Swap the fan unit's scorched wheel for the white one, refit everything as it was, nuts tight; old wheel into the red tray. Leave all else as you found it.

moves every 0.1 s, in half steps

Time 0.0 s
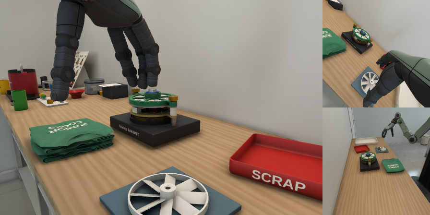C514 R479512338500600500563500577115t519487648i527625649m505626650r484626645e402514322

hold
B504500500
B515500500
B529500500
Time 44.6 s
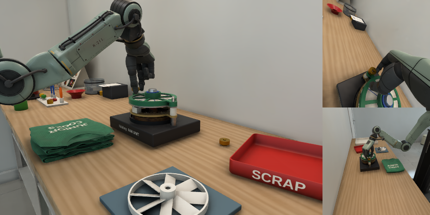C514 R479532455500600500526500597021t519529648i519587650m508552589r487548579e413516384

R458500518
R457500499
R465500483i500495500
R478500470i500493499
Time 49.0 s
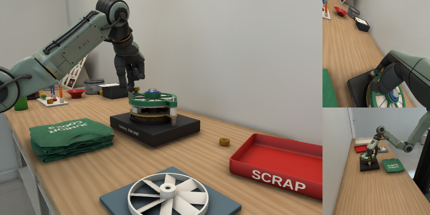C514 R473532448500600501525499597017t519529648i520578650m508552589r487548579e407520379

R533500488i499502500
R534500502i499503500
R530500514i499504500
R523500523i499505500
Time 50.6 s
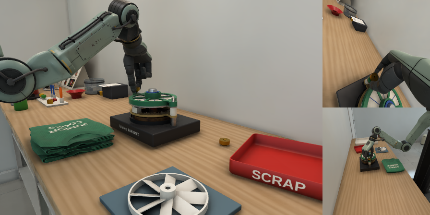C514 R477532459500600500526500597016t519532648i520582650m508552589r487548579e412516386

Rt500499500i500496500
Rt500498500
Ri500496500
Ri500496500
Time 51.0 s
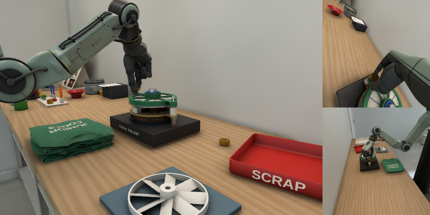C514 R477532459500600500526500597015t519530648i520578650m508552589r487548579e412516386

Ri500496500
Rt500502500i500499500
Rt501506499i501495498m500500498r500500498
Rt501509498i501492497m500500496r500500496
R498498499
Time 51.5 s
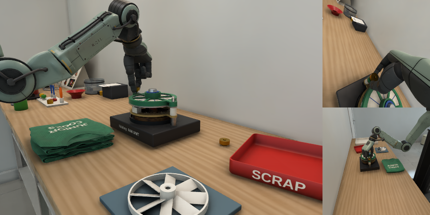C514 R477532459500600500526500597013t519532648i521576649m508552586r487548576e412516386

R498486499m500500496r500500496
R500472500m500500496r500500497
R500454500i501492498m500500496r500500497
R503444492500504500500m500500496r500501497
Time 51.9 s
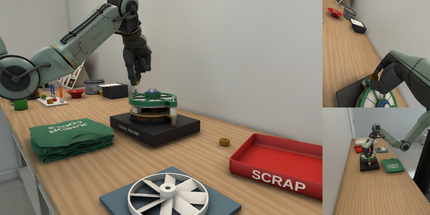C514 R477526459500600500526500597013t519533648i521576649m509552582r487549573e414514387

R514448463500512500500
R527462430500520500500m500500496r500501497
R533480409499524502500
R537494402499522502500t501508499m500501497r500501497
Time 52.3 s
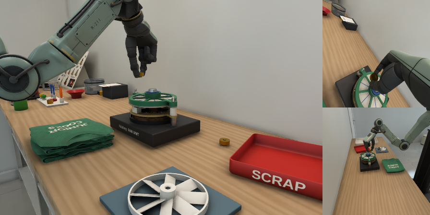C514 R484518443500600501540499591013t519532648i521576649m509552577r487550569e417514383

R539500399500522500500
R538500400500524500500
R537500399497524500500m500501499r500501499
R538500400497522500500
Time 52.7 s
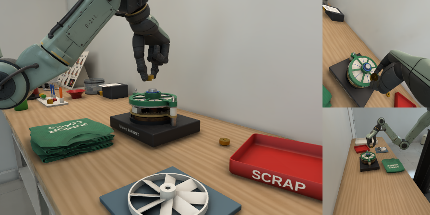C514 R492518424500600501554499584013t519533648i521576649m509554576r487551567e418516374

R538500400500522500500
R538502400500524500500
R537506402497524500500
R535518408497522500500
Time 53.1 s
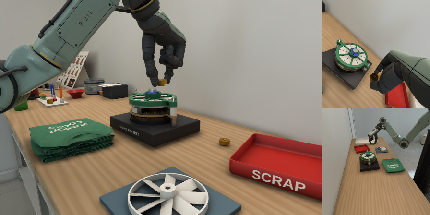C514 R502519399500600501570500571014t519533649i521576649m509554575r487551567e419516365

R525550436498520499500
R513586464498516499500
R504602488
R500606500498502499500
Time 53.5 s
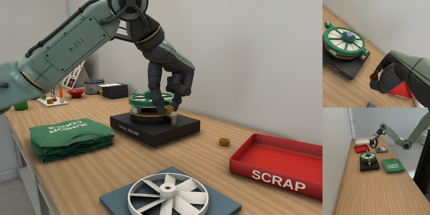C514 R505537392500600501576500565014t519533649i521576649m509554575r487551567e412520361

R499608502
R499604502
R498584503
R498562503
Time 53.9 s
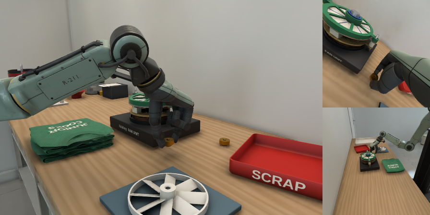C514 R505558391499600500576500564014t519533649i521576649m509554575r487551567e404524360

R499542504
R500526503
R499512502
hold
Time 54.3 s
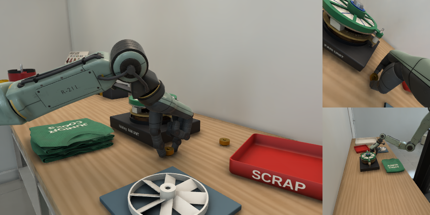C514 R505563392500600500576500565014t519533649i521576649m509554575r487551567e402524360

hold
R500500500
Rt501506499i501495499
R500502500t500502500i500498500
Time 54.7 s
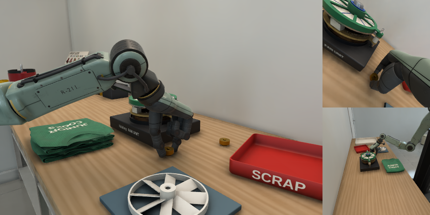C514 R505563392500600500576500565014t519533649i521577650m509554575r487551567e402524360

Rt500499500i500501500
hold
R500500500t500499500
R500498500t500499500i500501500
R500496500t500496500i499503500
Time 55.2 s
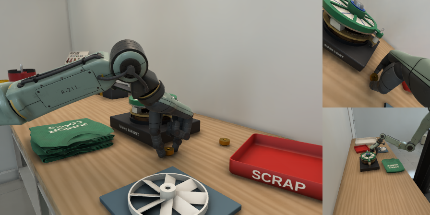C514 R505563392500600500576500565017t519531649i521579650m509554575r487551567e402524360

R500488500t500493500i499508500m500499504r500499504
R500474500t500491500i499511500m500498508r500498506
R500454500t500490500i499512500m500498509r500499506
R500434500t500489500i500512500m499499508r500499507
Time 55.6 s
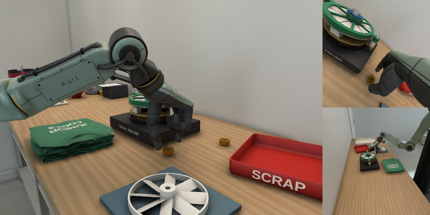C514 R505555392500600500576500564032t519520649i519591650m509552584r487550573e403524360

R500414500i500509500m499500506r500499506
R500402500r500499505
R500400500m500501502
R500400503
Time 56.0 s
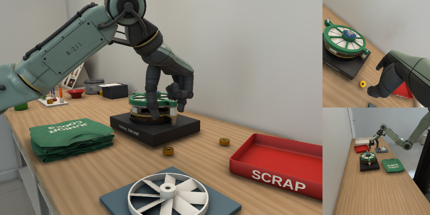C514 R505534392501600500576499564042t519514649i519598650m508552589r487549579e410521361

R496404518r500500501
R493416538
R486448566
R482480590
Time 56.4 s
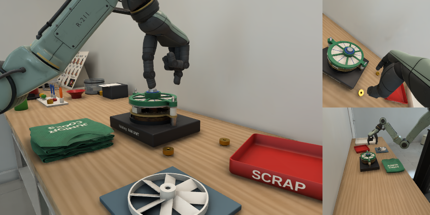C514 R502519402500600500576500564043t519514649i519598650m508553589r487549580e418517365

R480496599
R479498601
R478500599
R479500598
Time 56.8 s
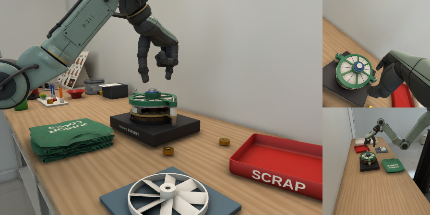C514 R497519425500600500576500564043t519514649i519598650m508553589r487549580e416516375

R481506592
R483512583
R488522554
R495528522
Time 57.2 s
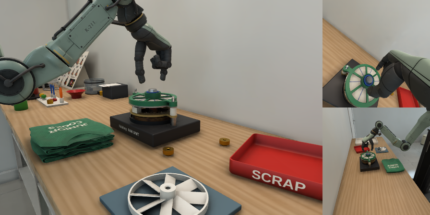C514 R493522440500600500576500565043t519514649i519598650m508553589r487549580e414516382

R499520504
hold
hold
hold
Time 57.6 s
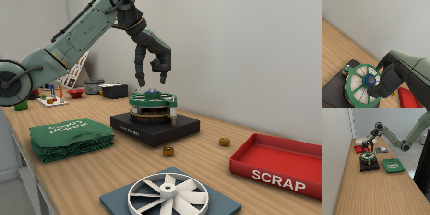C514 R493524440500600500576500565043t519514649i519598650m508553589r487549580e413517382

R500516497
R500532497
R500540500
R502536501500500500500
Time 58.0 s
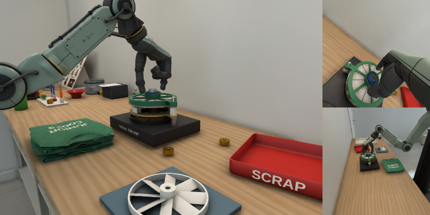C514 R493531440500600500576500565043t519514649i519598650m508553589r487549580e410518380

R500530500
R498520499
hold
R500502500
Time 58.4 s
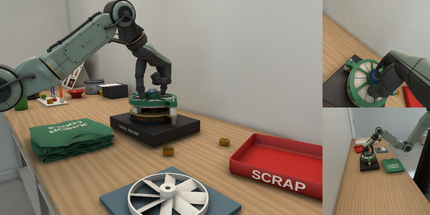C514 R493534440500600500576500565043t519514649i519598650m508553589r487549580e409519379

hold
R500500500
hold
hold
hold
R500498500
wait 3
Rt500504500i500496500
Rt500507500i500493500
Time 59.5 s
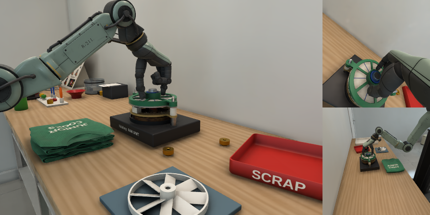C514 R493534440500600500576500565042t519514649i519598650m508553589r487549580e409519379

Rt500510500i500490500
Rt500511500i500489500
Rt500501500i501489500
Rt501501500i501497500r500500499
